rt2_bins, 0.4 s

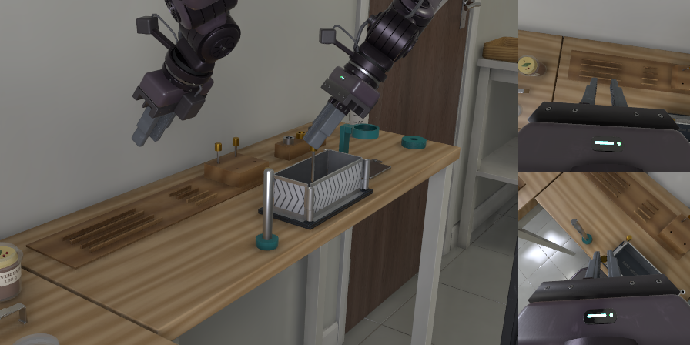R 285 86 157, 37 46 -81, 77 -64 0, 13. L 444 307 184, 57 3 -82, 5 -100 0, 24. Base. Camera -309 1037 503, 56 -75 -34, -80 -60 2

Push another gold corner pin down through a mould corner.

0 128 129 123 129 126 126 254 128 128 128 128 128 128 199 128 128 128
